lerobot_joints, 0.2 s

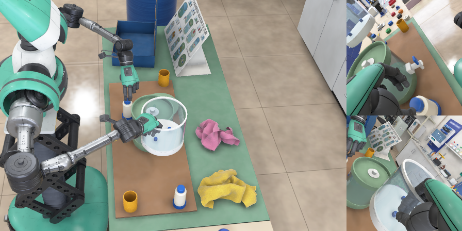R joints 47 92 -45 125 116 -41 -33, 417 -230 320, 17 20 -97, 56 78 26, 0, tips 17 41 123, 19 54 124, 6 49 124, -12 49 121, -28 66 109. L joints 28 63 -42 124 84 -62 -37, 349 139 164, 0 0 -100, -17 99 0, 39, tips 15 -20 125, 24 -73 125, 7 -74 125, -10 -41 66, -21 -39 59. Torso joints 320. Base. Camera 347 -1291 1536, 11 68 -72, 99 -10 5
{"right_j1.pos": 47.2, "right_j2.pos": 92.1, "right_j3.pos": -44.8, "right_j4.pos": 124.6, "right_j5.pos": 115.6, "right_j6.pos": -40.9, "right_j7.pos": -33.2, "right_grip.pos": 0, "right_thumb_x.pos": 17.2, "right_thumb_y.pos": 40.6, "right_thumb_z.pos": 123.3, "right_index_x.pos": 19.2, "right_index_y.pos": 54.3, "right_index_z.pos": 124.1, "right_middle_x.pos": 5.9, "right_middle_y.pos": 49.1, "right_middle_z.pos": 124.2, "right_ring_x.pos": -12.1, "right_ring_y.pos": 48.8, "right_ring_z.pos": 121.3, "right_little_x.pos": -27.8, "right_little_y.pos": 66.1, "right_little_z.pos": 109.2, "left_j1.pos": 28.4, "left_j2.pos": 63.5, "left_j3.pos": -41.7, "left_j4.pos": 124.1, "left_j5.pos": 84.1, "left_j6.pos": -61.5, "left_j7.pos": -37.0, "left_grip.pos": 41, "left_thumb_x.pos": 14.9, "left_thumb_y.pos": -19.5, "left_thumb_z.pos": 124.7, "left_index_x.pos": 24.0, "left_index_y.pos": -73.4, "left_index_z.pos": 125.1, "left_middle_x.pos": 6.6, "left_middle_y.pos": -74.1, "left_middle_z.pos": 124.8, "left_ring_x.pos": -10.0, "left_ring_y.pos": -40.6, "left_ring_z.pos": 66.0, "left_little_x.pos": -21.5, "left_little_y.pos": -38.7, "left_little_z.pos": 59.4, "t1.pos": 319.7, "forward.pos": 0.0, "left.pos": 0.0, "turn_left.pos": 0.0}

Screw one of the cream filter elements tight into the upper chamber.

{"right_j1.pos": 51.1, "right_j2.pos": 77.7, "right_j3.pos": -42.2, "right_j4.pos": 120.6, "right_j5.pos": 110.2, "right_j6.pos": -52.1, "right_j7.pos": -31.6, "right_grip.pos": 0, "right_thumb_x.pos": 19.6, "right_thumb_y.pos": 76.6, "right_thumb_z.pos": 102.3, "right_index_x.pos": 20.1, "right_index_y.pos": 35.3, "right_index_z.pos": 115.0, "right_middle_x.pos": 5.1, "right_middle_y.pos": 39.3, "right_middle_z.pos": 118.5, "right_ring_x.pos": -11.7, "right_ring_y.pos": 44.7, "right_ring_z.pos": 118.7, "right_little_x.pos": -27.7, "right_little_y.pos": 65.0, "right_little_z.pos": 109.2, "left_j1.pos": 28.3, "left_j2.pos": 63.7, "left_j3.pos": -41.6, "left_j4.pos": 124.2, "left_j5.pos": 84.2, "left_j6.pos": -61.4, "left_j7.pos": -37.1, "left_grip.pos": 41, "left_thumb_x.pos": 15.0, "left_thumb_y.pos": -19.3, "left_thumb_z.pos": 124.2, "left_index_x.pos": 24.7, "left_index_y.pos": -74.1, "left_index_z.pos": 125.1, "left_middle_x.pos": 6.5, "left_middle_y.pos": -74.3, "left_middle_z.pos": 124.7, "left_ring_x.pos": -10.1, "left_ring_y.pos": -40.6, "left_ring_z.pos": 65.4, "left_little_x.pos": -21.2, "left_little_y.pos": -38.6, "left_little_z.pos": 59.3, "t1.pos": 319.8, "forward.pos": 0.2, "left.pos": 0.0, "turn_left.pos": 0.0}
